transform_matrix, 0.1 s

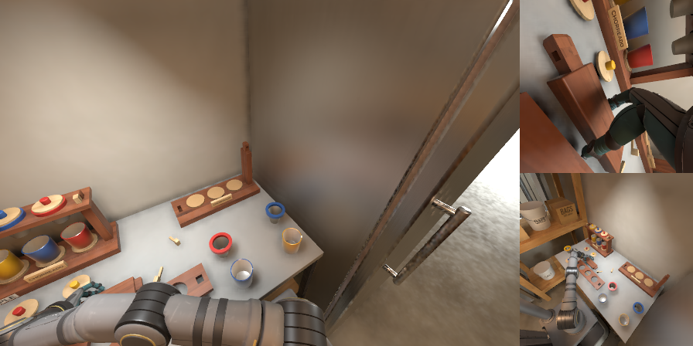R 470 399 22, 0 -42 -91, 100 0 0, 75, tips 13 -5 104, 20 82 106, 5 84 105. Base. Camera 12 114 712, 66 -43 -62, -54 -84 0
matrix: 0.001 1.000 0.000 0.470 0.907 -0.001 -0.421 0.399 -0.421 0.000 -0.907 0.022; gripper: 0.075; thumb: 0.013 -0.005 0.104; index: 0.020 0.082 0.106; middle: 0.005 0.084 0.105
base: 0.000 0.000 0.000

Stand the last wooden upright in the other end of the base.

matrix: 0.001 1.000 0.000 0.470 0.907 -0.001 -0.421 0.399 -0.421 0.000 -0.907 0.020; thumb: 0.013 -0.006 0.104; index: 0.020 0.085 0.105
